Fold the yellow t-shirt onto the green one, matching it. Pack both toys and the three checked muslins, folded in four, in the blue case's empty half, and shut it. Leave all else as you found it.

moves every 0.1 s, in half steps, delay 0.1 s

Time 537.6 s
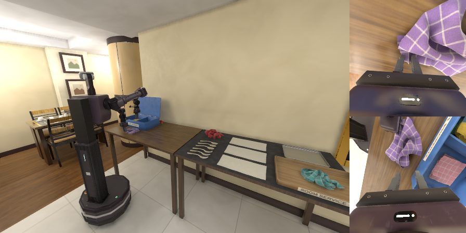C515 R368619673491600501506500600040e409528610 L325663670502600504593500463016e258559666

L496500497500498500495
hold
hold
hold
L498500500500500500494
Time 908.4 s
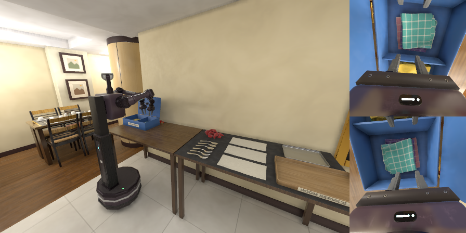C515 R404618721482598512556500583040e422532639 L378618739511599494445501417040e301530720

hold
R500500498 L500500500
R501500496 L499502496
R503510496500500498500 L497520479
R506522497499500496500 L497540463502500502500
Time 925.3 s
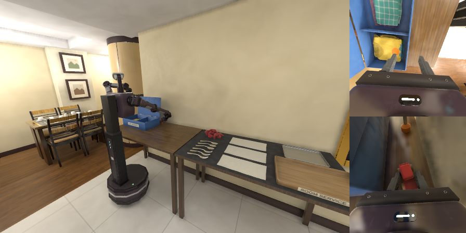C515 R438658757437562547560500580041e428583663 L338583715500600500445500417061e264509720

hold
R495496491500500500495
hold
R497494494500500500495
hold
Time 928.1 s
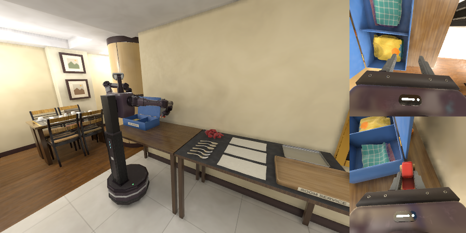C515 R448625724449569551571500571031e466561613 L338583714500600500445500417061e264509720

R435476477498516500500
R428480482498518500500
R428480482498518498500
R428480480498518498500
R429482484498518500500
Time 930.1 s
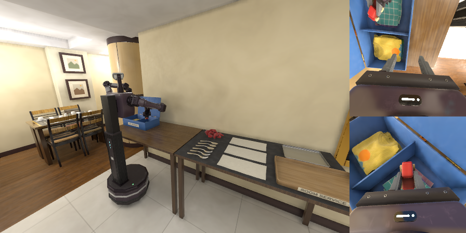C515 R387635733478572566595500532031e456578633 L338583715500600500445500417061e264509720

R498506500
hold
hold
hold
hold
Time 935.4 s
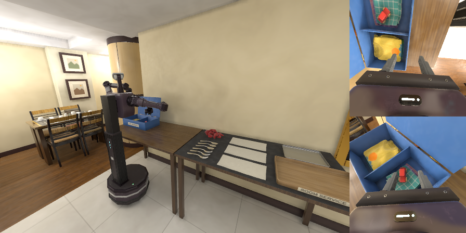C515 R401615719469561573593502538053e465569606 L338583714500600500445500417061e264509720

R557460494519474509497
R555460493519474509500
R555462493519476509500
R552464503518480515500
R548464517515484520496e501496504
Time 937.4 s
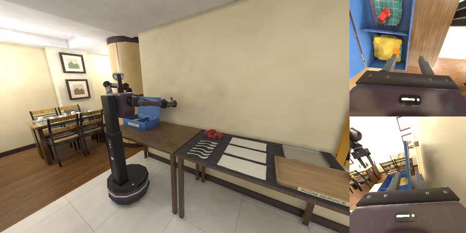C515 R449581741417500556555517582039e462565628 L338584715500600500445500417061e264509720

hold
R498498498
hold
hold
hold
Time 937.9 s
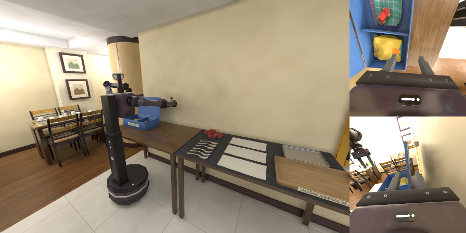C515 R449581741417500555554517582039e462564628 L338583715500600500445500417061e264509720

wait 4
R496498497
hold
hold
R481498507500500500496 L498500498500500500493
R465498517500500500490 L498500498500500500487
R459498523
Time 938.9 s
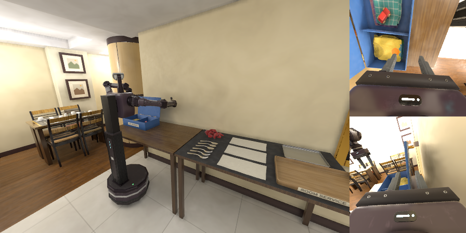C515 R446581742417500555554517582039e462565629 L338583714500600500445500417061e264509720

R459500523500500500488 L498498500500500500481
R459500523
R465498519
R478498511
R492498501
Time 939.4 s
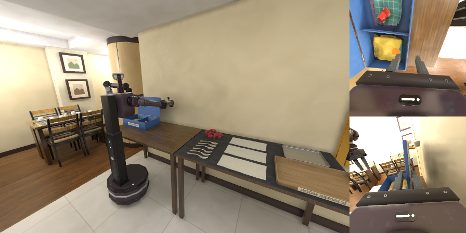C515 R436581749417500555554518582024e460567633 L338583715500600500445500417042e264509720

hold
R501498496500500498494
hold
R498498498500500500500
hold
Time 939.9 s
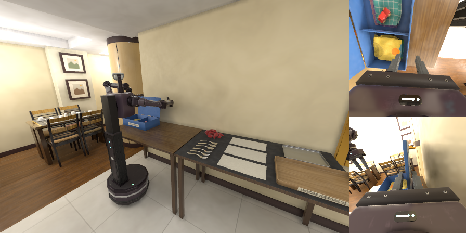C515 R436581749417500555555517582024e460567632 L338583715500600500445500417042e264509720

hold
hold
R498498498500500500494
hold
hold
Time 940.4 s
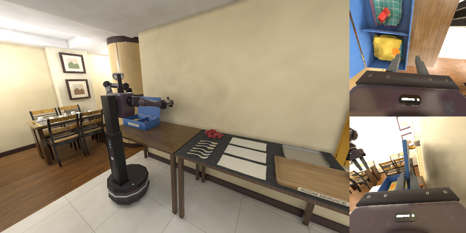C515 R436581749417500555555517582012e460567633 L338583715500600500445500417042e264509720

hold
R493496491504500499500
R488496484507500495500
R485494476511500493500
R480494469515500490500
R475496460518500488500
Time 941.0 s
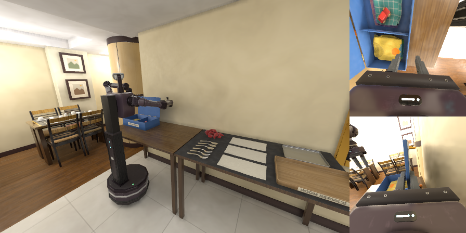C515 R434580746417500555555510583013e462568627 L338583715500600500445500417042e264509720

R472496456522500487500
R470500452524500485500e510498453
R469502449526500483500
R467506447526498483500 L498500498
R467510449526498483500
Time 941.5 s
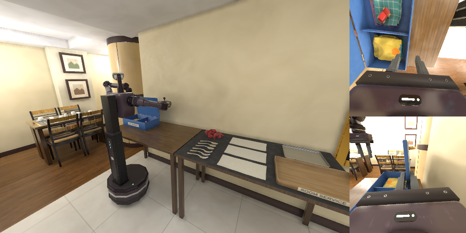C515 R426581733417500556555483582012e464568612 L338583715500600500445500417042e264509720

R466514451527500481500
R470516454524500483500
R482508471515500492500
R493502491
hold
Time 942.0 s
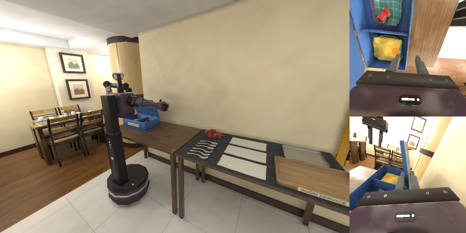C515 R419584723417500556551461576013e465568603 L338583714500600500445500417042e264509720

hold
R487510480511500491500
R473520460523500483500
R470526454524500483500
R470530454526500483500
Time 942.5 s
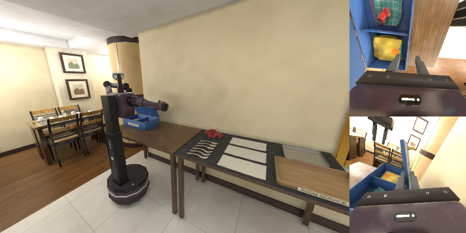C515 R415587718417500555547449572013e464567598 L338583715500600500445500417042e264509720

R473534458526500483500
R475536460526500483500
R475538462526500483500
R477540465526500483500
R478544467526500483500
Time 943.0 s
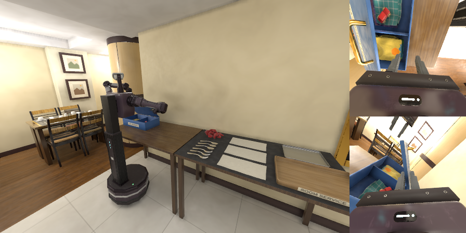C515 R408598707417500556537425555013e463567591 L338583715500600500445500417042e264509720

R480546469526500483500e500498498 L500498502500500498504
R482548471525500481500e500500502 L511496522503500496500
R483548474527498481500 L526494546506500497500
R485548476524498485500 L544500562506500497500e538478503
R488544482522500487500 L553506572507500495500e544474500
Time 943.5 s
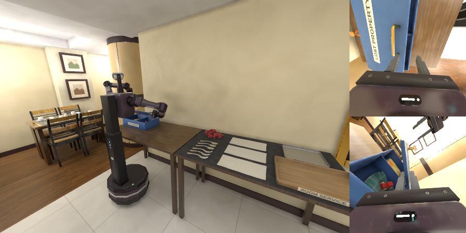C515 R402611699417500555522409534013e463569590 L343583722502600503445503417046e268507721

R494532487515500490500 L544510562509500495500e540484505
R495518491509500493500 L532514547506500497500e533494513
R495514493507500495500 L527516540505500497500e530500514
R495512495507500495500 L527518540505500497500e530502514
R497510495506500497500 L535528553507500495500e537514525
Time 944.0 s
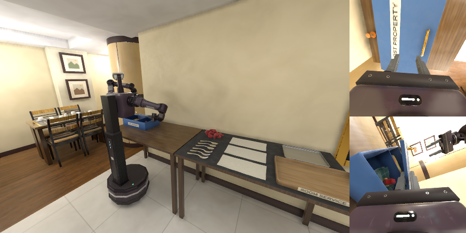C515 R401619696417500555515404523013e463570591 L354587737505600508445509417046e278505723

R497506495504500499500 L543538566509500493500
R496502497502500498500 L545544569507500495500
L542544564505500497500
L540546562505500497500
L540546562505500497500e550542531
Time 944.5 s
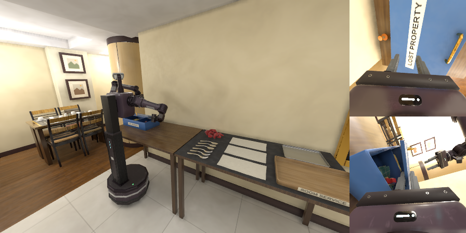C515 R401621696417500555513403520013e462571591 L366598755508599513446515417046e291510731

L540546564505500497500e548550533
L540546564505500497500e551544525
L542544564506500497500e551548523
R498498500 L540546562506500497500
L533550551
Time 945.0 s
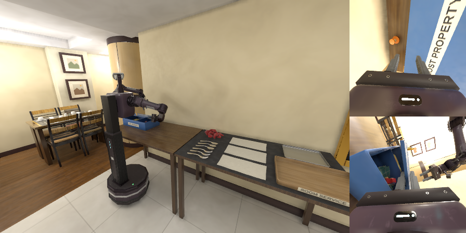C515 R401621696417500555513403520013e462571591 L378611773510598517446520418046e305523737

L527552542
L525552540
L523552537500500498500e546556506
L523554537
L519550535
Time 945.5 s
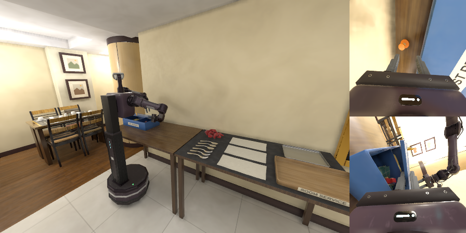C515 R401621696417500555513403520013e462571591 L387627786511598517446520418046e318536739

L511528522
hold
hold
hold
hold
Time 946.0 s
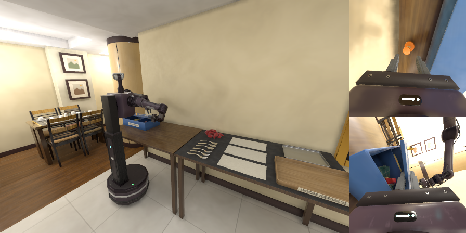C515 R401621696417500555513403520013e462571591 L389632790511598517446521418046e321539738

hold
L502520502
L505540509
L507546509
L507544509e529548494
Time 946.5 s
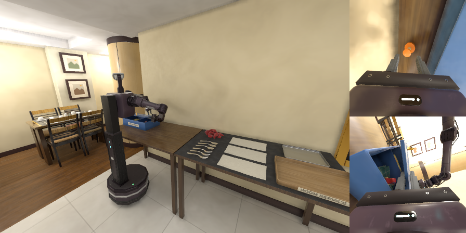C515 R401621696417500555513403520013e462571591 L391639791511598517446520418046e325544738

L503540506e525548493
L499534504
L499530506
L499528504
L500516500
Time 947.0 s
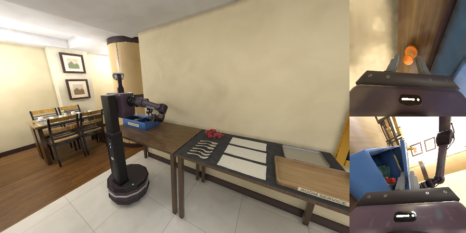C515 R401621696417500555513403520013e463571591 L392649793511598517446520418046e330554736

hold
hold
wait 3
L494498497
hold
hold
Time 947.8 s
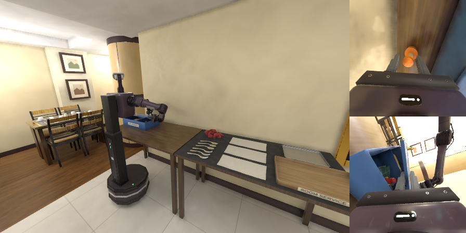C515 R401621696417500555513403520013e462571591 L392650794511598517446521418046e330554736

hold
L496498497500500500496
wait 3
L496500497500500500496
hold
L497498495500500500496
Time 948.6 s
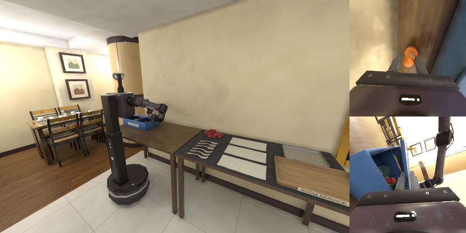C515 R401621696417500555513403520013e462571591 L392650794511598517446521418039e330554736

hold
L496498497500500498496
hold
L494498499500500500496
hold
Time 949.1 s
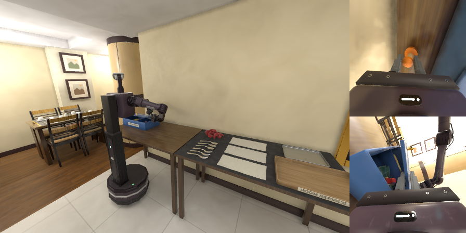C515 R401621696417500555513403520013e463571591 L392650794512598517446521418028e329554736

L496498497500500500496
hold
L496498497500500500496
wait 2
L495484493
L493468491
L491462493
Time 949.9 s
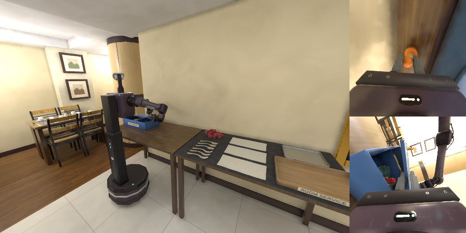C515 R401621696417500555513403520013e462571591 L392648793511598517446521418028e328552737

L491462493
L491446489
L490430485
L486422484
L484422482e480452499
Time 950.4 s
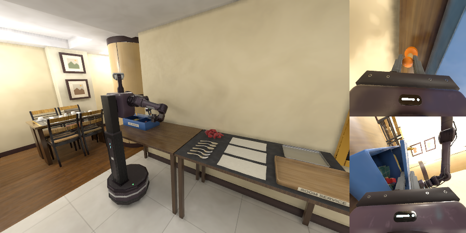C515 R401621696417500555513403520013e463571591 L390633790512598517446521418028e321541739

L480420471500504500500e470450500
L473420460500510500500e456452500
L470418454500512500500e452454497
L470420452498512500500e457452492
L471438448498520502500e457464492
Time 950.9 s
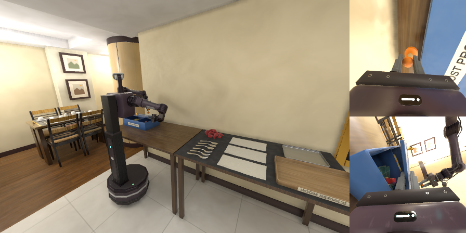C515 R401621696417500555513403520013e463571591 L384611781513598517440522423028e307527738

L471454446500528502500e456476494
L471460444500532500500e454480494
L471462444498532500500
L471462444498532500500
L473460444500532500500
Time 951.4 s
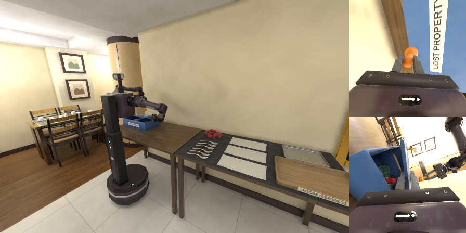C515 R401621696417500555513403520013e462571591 L376598766517598513422521442028e292521736

L471462444500530500500e466478485
L471462444498530500500e466468479
L471460444498532500500e468474480
L471462444500532500500e470484482
L475470444500530500500e476490487
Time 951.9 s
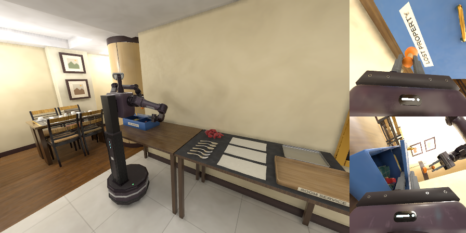C515 R401621696417500555513403520013e463571591 L369588751520598507408521468028e281514731

L482474443500530500500e480482483
L482476443500532500500e483478479
L482476443498532502500e482484483
L482476443498532500500e484490486
L482476443500532500500
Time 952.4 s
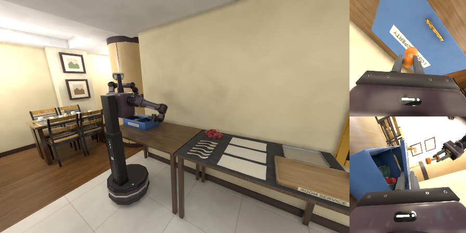C515 R401621696417500555513403520013e463571592 L364581735521598501402521497028e274510726

L482478443500530500500
L482478443500530500500
L480482443500532500500
L480488443498534500500
L480492443498534500500
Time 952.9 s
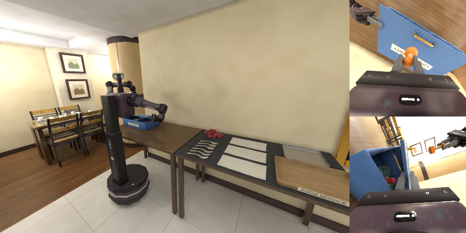C515 R401621696417500555513403520013e462571592 L359575719520598495406521527028e268510724

L478492442500532502500e489494490
L478492442500532500500e490492486
L481492445500530500500
L486494466500518500500
L493498489498506500500
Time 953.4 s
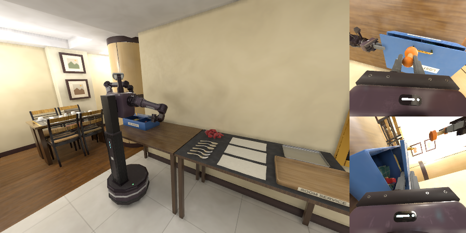C515 R401621696417500555513403520013e463571592 L354573705517598490418520553028e265509721

hold
hold
hold
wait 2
L500500498
hold
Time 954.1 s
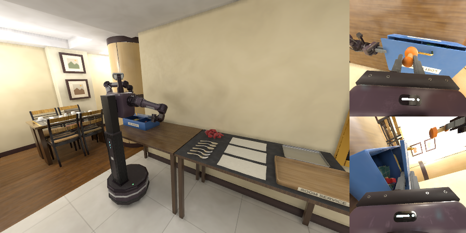C515 R401621696417500555513403520013e462571592 L354574704518598488419521554028e265509721

hold
hold
R500486502495500503500
R501474504489500507500
R505462509485500510500
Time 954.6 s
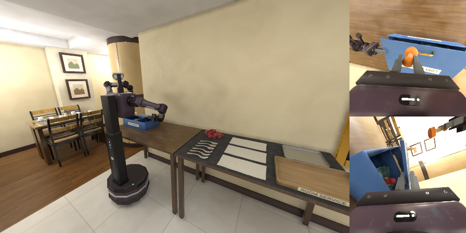C515 R401618697417500555516404524013e463570591 L354574704518598488419521554028e265509721

R506452513480500513500
R510448517476500515500
R513446522474500517500
R515446526474500517500
R516446528474500517500 L498498500
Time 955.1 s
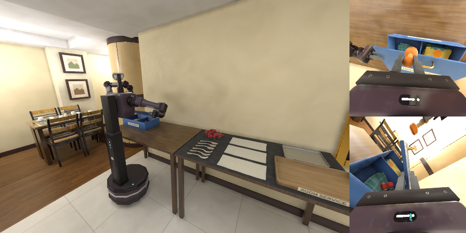C515 R405605702417501555529415545013e463567590 L354574704518598488419521554028e265509721

R518450531473500519500
R520452533475500519500
R521456535476500517500
R521460537474500517500
R523462539474502517500
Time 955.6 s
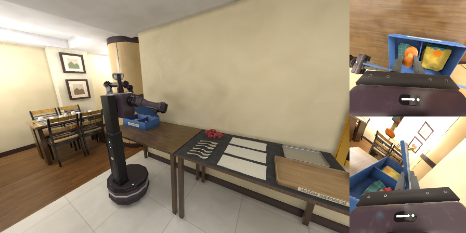C515 R411592711416500555542436564013e464567594 L354573704518598488419521554028e265509721

R525464542474502517500
R525468542476500515500
R523474539478500513500e503498537
R519478535478500513500e503496537
R518482531480500511500
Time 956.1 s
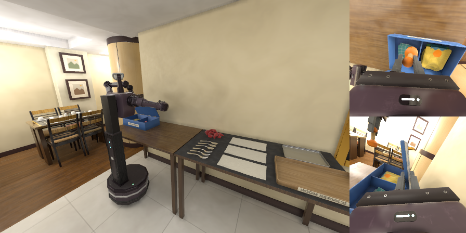C515 R418584722417500555550459576013e465567603 L354574704518598488419521554028e265509721

R517486526485500510500
R511490520489502509500
R505494511
R500498502498500500500
hold
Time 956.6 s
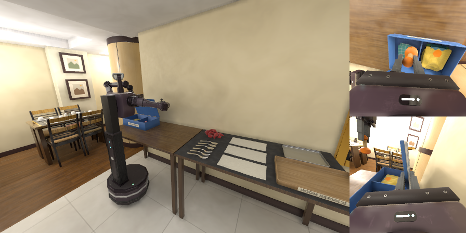C515 R421582727417500555553469579013e465567607 L354574704518598488419521554028e265509721

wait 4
R500500500
hold
hold
hold
L506538499
L516576500
R498498500 L518590502
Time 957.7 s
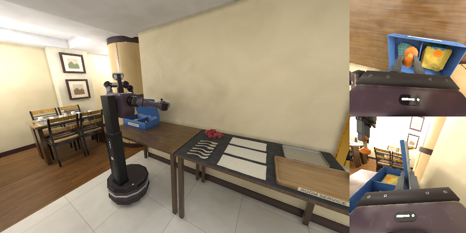C515 R421582727417500555552469579013e465567607 L355579704517598488418521554028e268511724

L518588502e537514527
L518588500
L516586500
L514580504
L511574506
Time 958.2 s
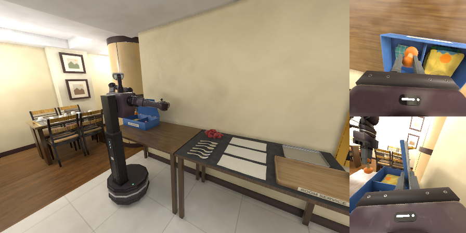C515 R421582727417500555552469579013e465567607 L361604705517598488418521554028e279517732

L511572506e542522520
L511566506
L506540503
hold
hold
